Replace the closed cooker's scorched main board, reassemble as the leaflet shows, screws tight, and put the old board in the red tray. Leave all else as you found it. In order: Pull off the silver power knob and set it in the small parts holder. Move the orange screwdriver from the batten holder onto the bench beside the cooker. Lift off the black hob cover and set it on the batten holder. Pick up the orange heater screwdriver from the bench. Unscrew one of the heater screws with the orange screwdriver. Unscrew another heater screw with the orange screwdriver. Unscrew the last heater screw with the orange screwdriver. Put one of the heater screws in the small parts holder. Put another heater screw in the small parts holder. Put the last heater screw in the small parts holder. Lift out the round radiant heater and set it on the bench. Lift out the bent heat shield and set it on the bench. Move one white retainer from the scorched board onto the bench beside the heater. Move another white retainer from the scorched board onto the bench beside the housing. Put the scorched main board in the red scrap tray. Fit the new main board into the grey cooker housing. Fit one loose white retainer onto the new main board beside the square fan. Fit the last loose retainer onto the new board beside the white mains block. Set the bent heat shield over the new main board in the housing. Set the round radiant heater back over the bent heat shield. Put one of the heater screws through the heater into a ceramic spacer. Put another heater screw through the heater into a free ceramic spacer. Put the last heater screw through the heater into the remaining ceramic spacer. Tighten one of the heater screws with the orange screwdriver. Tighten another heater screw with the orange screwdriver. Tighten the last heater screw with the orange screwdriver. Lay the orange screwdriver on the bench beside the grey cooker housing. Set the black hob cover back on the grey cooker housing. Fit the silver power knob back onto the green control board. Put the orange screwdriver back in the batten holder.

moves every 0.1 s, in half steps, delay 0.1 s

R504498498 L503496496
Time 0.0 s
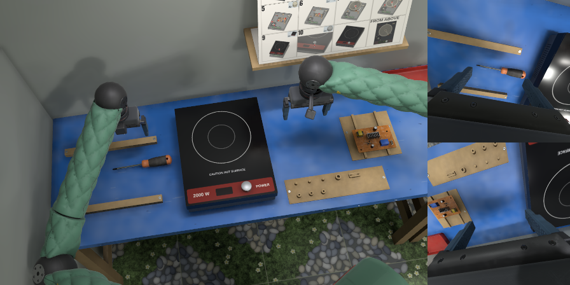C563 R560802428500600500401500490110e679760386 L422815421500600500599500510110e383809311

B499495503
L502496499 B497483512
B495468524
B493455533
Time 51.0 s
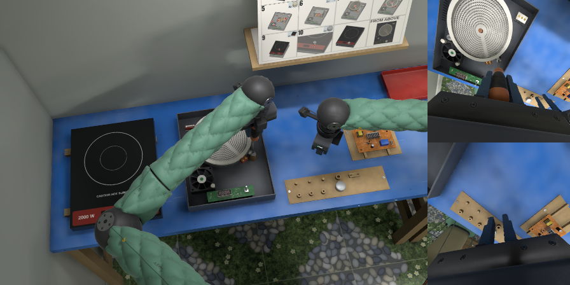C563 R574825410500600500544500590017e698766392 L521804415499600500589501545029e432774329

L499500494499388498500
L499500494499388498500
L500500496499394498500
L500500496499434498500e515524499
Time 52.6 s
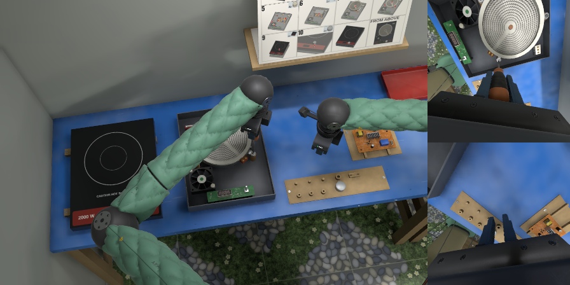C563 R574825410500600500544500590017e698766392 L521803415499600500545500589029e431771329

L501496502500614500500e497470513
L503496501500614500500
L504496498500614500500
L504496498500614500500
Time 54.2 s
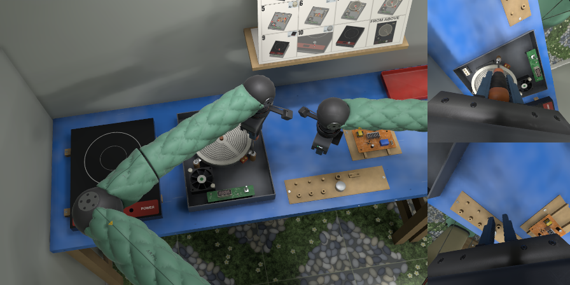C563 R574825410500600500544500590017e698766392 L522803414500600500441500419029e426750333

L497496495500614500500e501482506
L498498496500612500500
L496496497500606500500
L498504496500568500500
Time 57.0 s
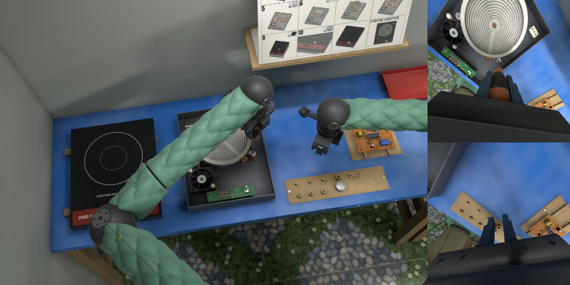C563 R574825410500600500544500590017e698766392 L521804415499600500566500575029e430769330

L500504496499392498500e516536496
L500504496501428497500
hold
hold
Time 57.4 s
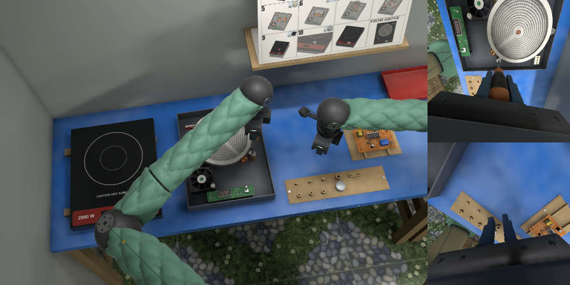C563 R574825410500600500544500590017e698766392 L521804415499600500510500599029e432775329

L501504497500498500500
hold
hold
L501496497e501492506
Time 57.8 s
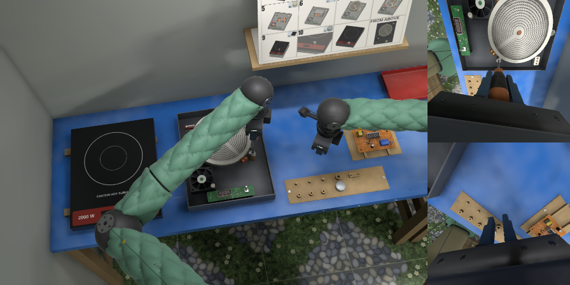C563 R574825410500600500544500590017e698766392 L521804415499600500510500600029e432775329

L501488497501502497500e496476509
L501486497501516497500e490462512
L501488497500538500500e492466511
L501494497500570500500e498476510
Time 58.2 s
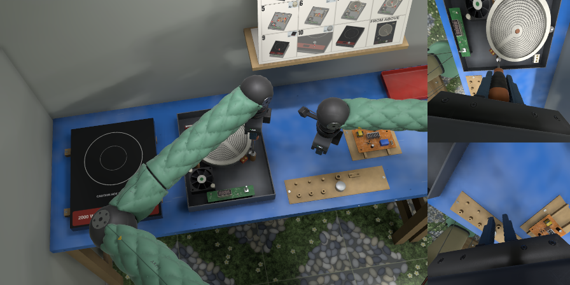C563 R574825410500600500544500590017e698766392 L521803415500600500518500598029e430770329

L500496500500598500500
L501498502500608500500
L501498502500612500500e499474512
L502496499500614500500
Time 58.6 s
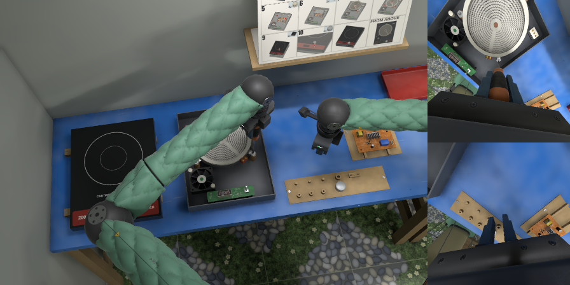C563 R574825410500600500544500590017e698766392 L521803415500600500577500563029e429765330

L502496499500612500500
L503496496500614500500
L504496498500616500500e502476513
L504496498500614500500
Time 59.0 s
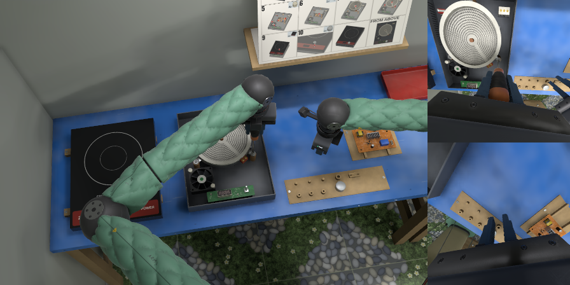C563 R574825410500600500544500590017e698766392 L522803415500600500599500486029e427759331

L501496497500612500500
L502496495500612500500
L502496495500616500500e504478512
L502496495500612500500
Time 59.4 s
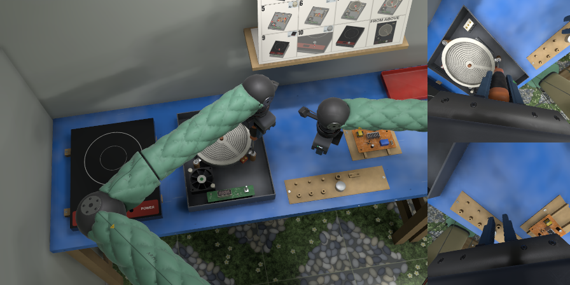C563 R574825410500600500544500590017e698766392 L522803415500600500557500418029e426754332

L501496497500614500500
L502498495500612500500
L500498496500614500500e502482508
L499496494500616500500
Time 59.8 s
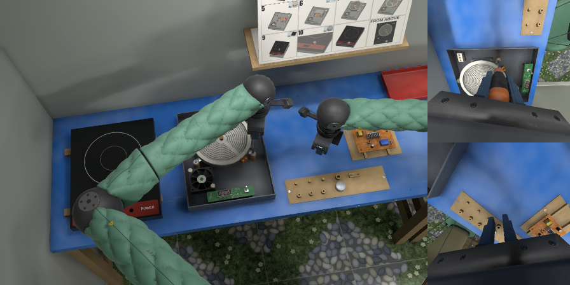C563 R574825410500600500544500590017e698766392 L522803415500600500478500402029e426750333

L499494494500614500500
L498496496500612500500
L496496497500612500500e501482506
L498498496500616500500
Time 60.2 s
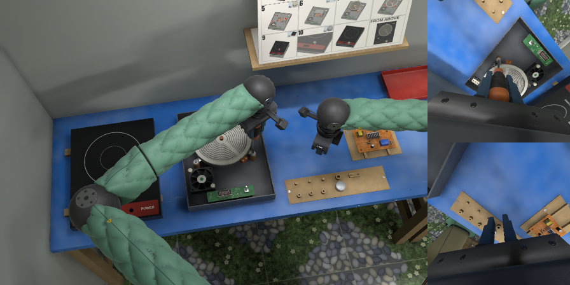C563 R574825410500600500544500590017e698766392 L522803414500600500413500450029e425746333

L498498496502606499500
L498504496500566500500
L498510496500524500500
L501508497500488500500
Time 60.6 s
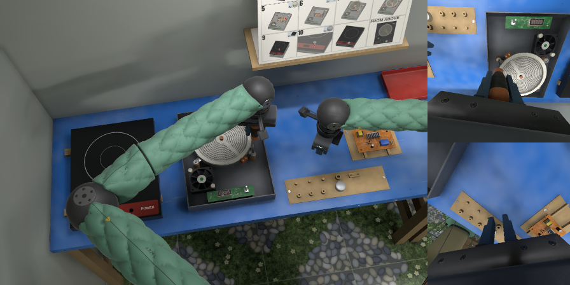C563 R574825410500600500544500590017e698766392 L522804414500600500400500509029e424743333

L500504500499462498500
L502504499500428500500
L502504499502400499500e509520504
L502504499502386499500
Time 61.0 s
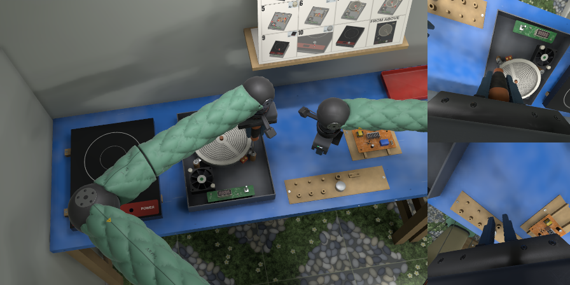C563 R574825410500600500544500590017e698766392 L522804414500600499404499473029e425745333

L500504500500384500500
L502504499500386500500
L500504500500384500500e511526504
L500504500500382500500
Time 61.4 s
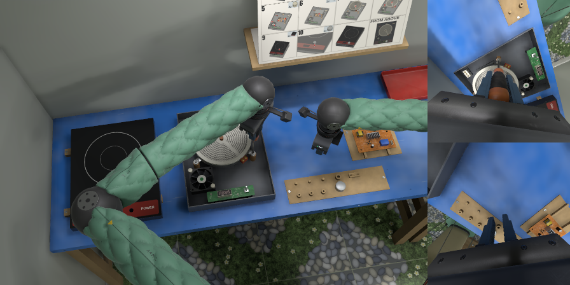C563 R574825410500600500544500590017e698766392 L522804414500600500454500411029e425749333

L500504500500384500500
L500504500500384500500e511524504
L499504498500386500500
L497504499500386500500
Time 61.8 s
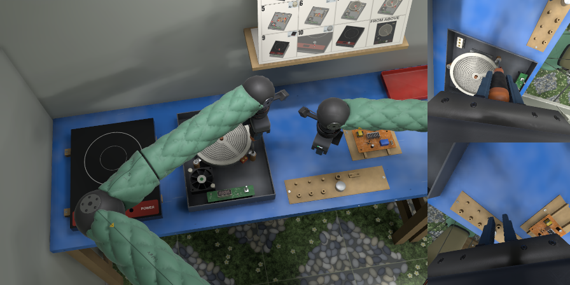C563 R574825410500600500544500590017e698766392 L522804415500600500535500406029e426753333

L497504499500384500500
L497504499500384500500e513528503
L498504496500382500500
L498504496500382500500
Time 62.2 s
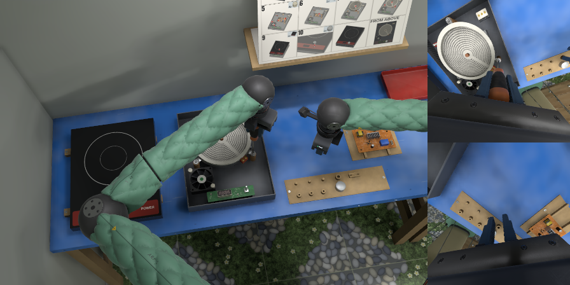C563 R574825410500600500544500590017e698766392 L522804415500600500593500462029e427757332

L498504496499384498500e511530499
L497504495499384498500
L497504495501382497500
L499504494500384500500
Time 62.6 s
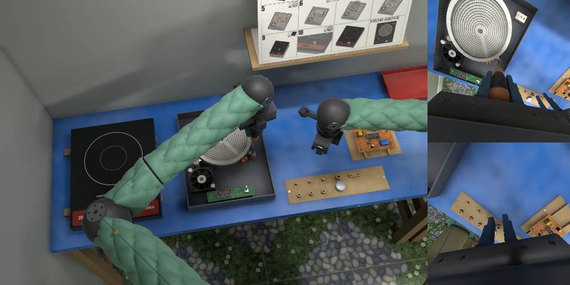C563 R574825410500600500544500590017e698766392 L521804415499600500591501542029e428762331

L499504494499382498500e514536497
L500504496499384498500
L500504496501392497500
L502504495499430498500
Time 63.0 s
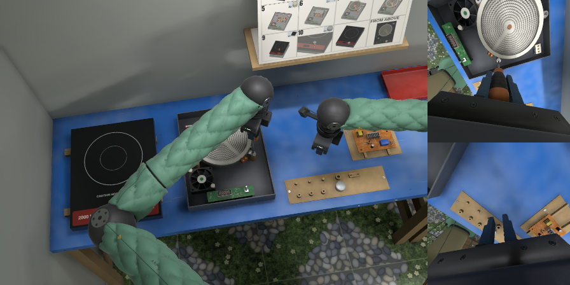C563 R574825410500600500544500590017e698766392 L521804415499600500530500595029e430768330

L500504496501472497500
L501504497
hold
L501502497500498500500
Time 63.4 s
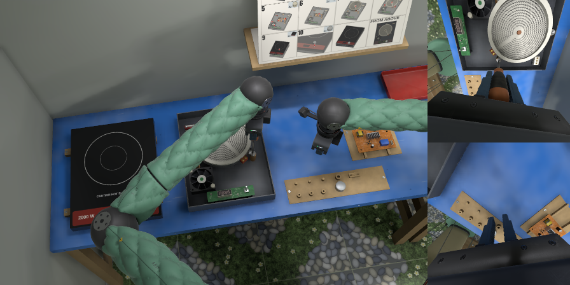C563 R574825410500600500544500590017e698766392 L521804415499600500510500599029e431771329

L501496497
L501488497500502500500
L501486497499516498500
L501490497499538498500e500484509
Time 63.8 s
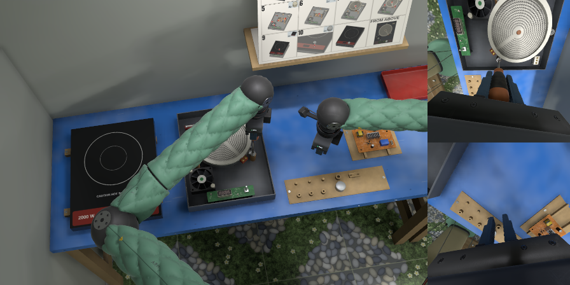C563 R574825410500600500544500590017e698766392 L521803415499600500512500599029e431771329

L501496497500570500500e496476509
L500496500502596499500
L500496500500608500500
L501496502500612500500
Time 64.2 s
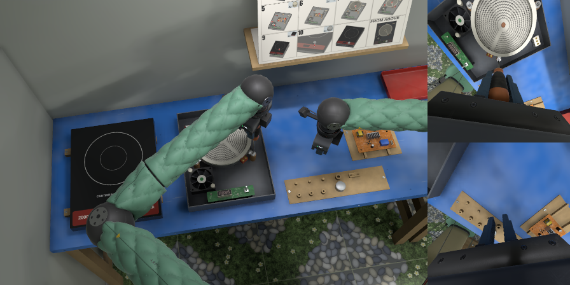C563 R574825410500600500544500590017e698766392 L521803415500600500563500578029e429767330

L503496501500612500500e499472512
L502498499500614500500
L501496497500614500500
L503498496500614500500
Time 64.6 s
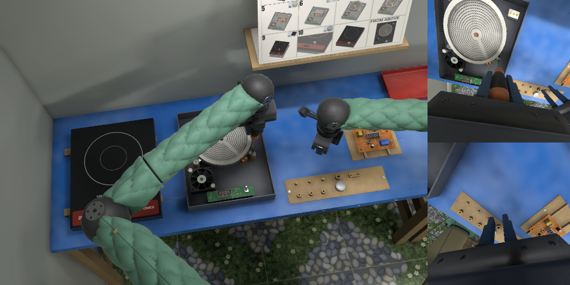C563 R574825410500600500544500590017e698765392 L521803415500600500600500507029e428761331

L504496498500614500500e502476513
L503496496500616500500
L501496497500614500500
L502496495500614500500
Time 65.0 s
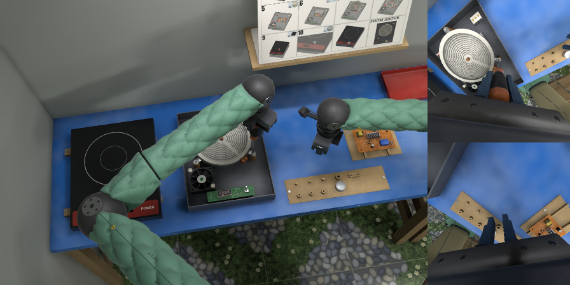C563 R574825410500600500544500590017e698766392 L522803415500600500573500431029e427756332

L502496495500614500500e503480510
L500496496500612500500
L501496497500614500500
L502498495500614500500
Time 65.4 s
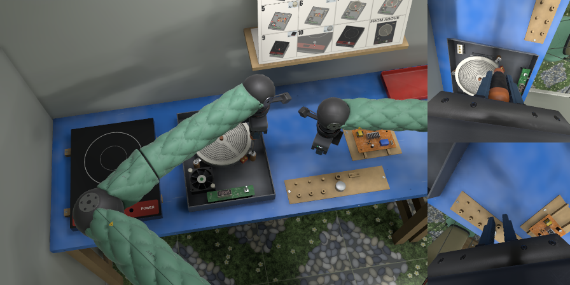C563 R574825410500600500544500590017e698766392 L522803415500600500498500400029e426751333

L500496496500612500500e502482508
L498494496500612500500
L497496495500614500500
L497496495499614498500
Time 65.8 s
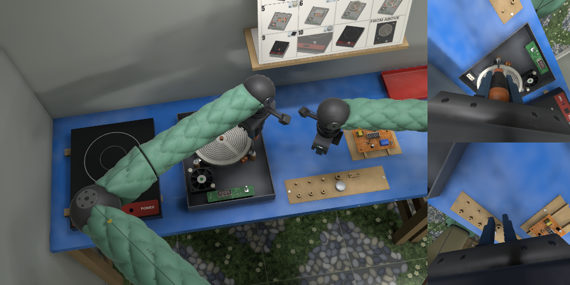C563 R574825410500600500544500590017e698766392 L522803414500600500426500433029e425747333

L498496496499614498500e504488507
L498498496500606500500
L499506498502568499500
L499512498502522499500
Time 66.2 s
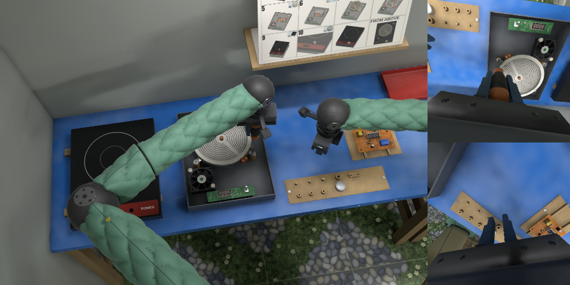C563 R574825410500600500544500590017e698766392 L522803414500600499400500505029e425744333

L499510498500486500500
L501504497500462500500
L501504497500430500500e506514504
L502504499500400500500
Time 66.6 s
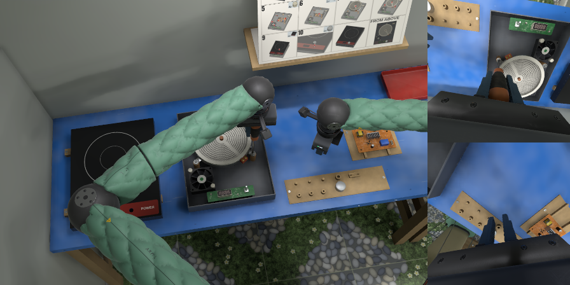C563 R574825410500600500544500590017e698766392 L522804414500600500400500491029e425745333

L502504499500388500500
L502504499500386500500
L502504499500386500500e512524505
L502504499500382500500
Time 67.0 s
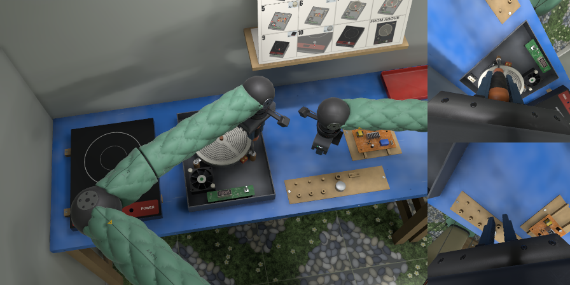C563 R574825410500600500544500590017e698766392 L522804414500600500437500422029e425748333

L500504500500384500500
L500504500500384500500
L499504498500384500500e511524504
L499504498500382500500
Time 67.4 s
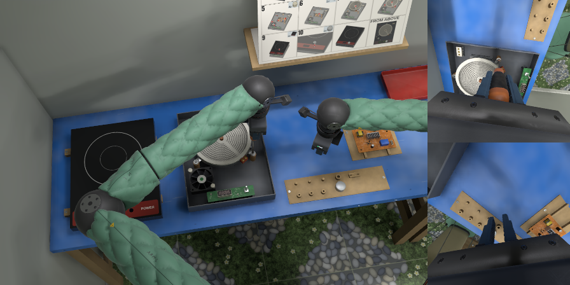C563 R574825410500600500544500590017e698766392 L522804415500600500514500401029e426753333

L497504499500382500500
L499504498500382500500
L498504496500384500500e512528501
L496504497499386498500
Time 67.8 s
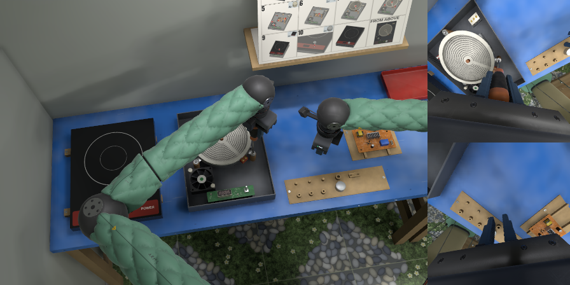C563 R574825410500600500544500590017e698766392 L522804415499600500583501444029e427757332

L496504497499382498500
L498504496500382500500
L498504496500382500500e513532500
L497504495501384497500
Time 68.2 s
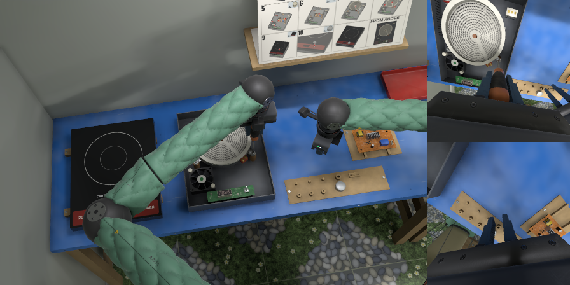C563 R574825410500600500544500590017e698766392 L521804415499600500597501523029e428762331

L497504495501384497500
L499504494500382500500e514536497
L500504496500386500500
L502504495500392500500
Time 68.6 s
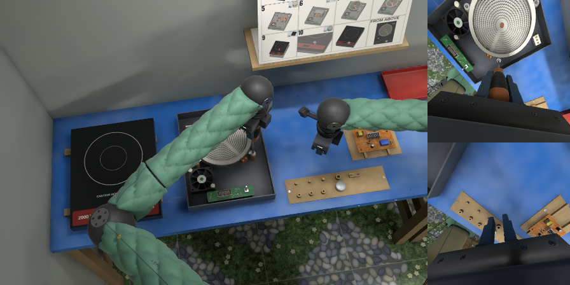C563 R574825410500600500544500590017e698766392 L521804415499600500549500587029e430768330

L500504496502428499500
L500504496501470497500
hold
hold
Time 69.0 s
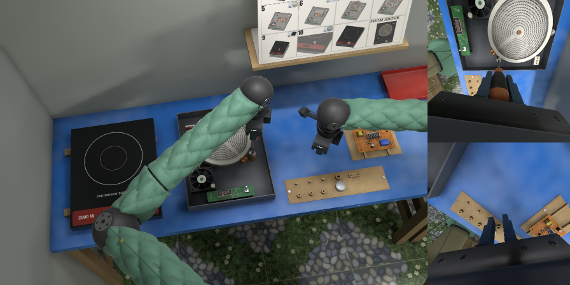C563 R574825410500600500544500590017e698766392 L521804415499600500510500600029e431772329

L501496497500498500500
L501488497500502500500
L501486497500516500500e503488510
L501490497499538498500e500484509
L501496497499570498500e497480508
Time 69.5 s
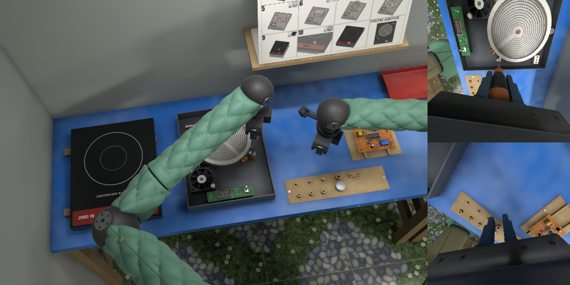C563 R574825410500600500544500590017e698766392 L521803415499600500514500599029e431771329

L500496500502596499500
L501494502502612499500
L502496499500612500500
L502498499500612500500e500472513
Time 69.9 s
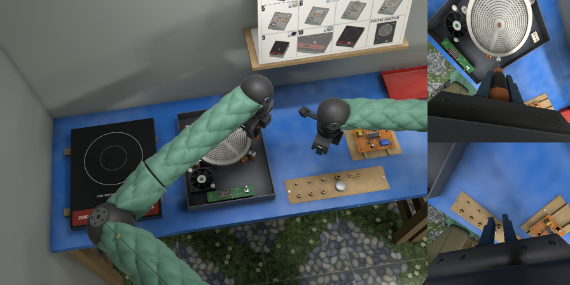C563 R574825410500600500544500590017e698766392 L521802415500600500571500571029e429766330

L502496499500614500500
L502496499500612500500
L501496497500614500500
L501498497500614500500e501476511
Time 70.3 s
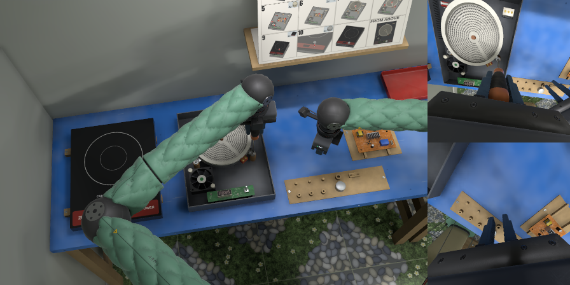C563 R574825410500600500544500590017e698766392 L522802415500600500600500497029e428760331

L501496497500614500500
L503496496500612500500
L503496496500614500500
L503496496500612500500e500480509
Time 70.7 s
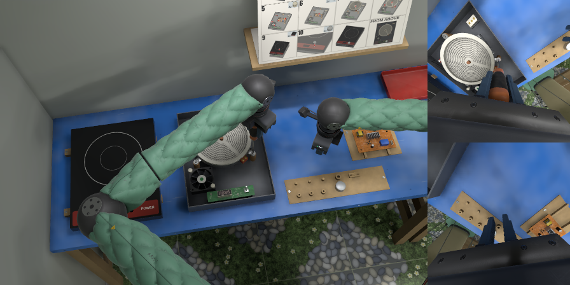C563 R574825410500600500544500590017e698766392 L522803415500600500565500424029e427755332

L502496495500612500500
L500496496500614500500
L500496496500614500500
L499498494502614499500e501482506
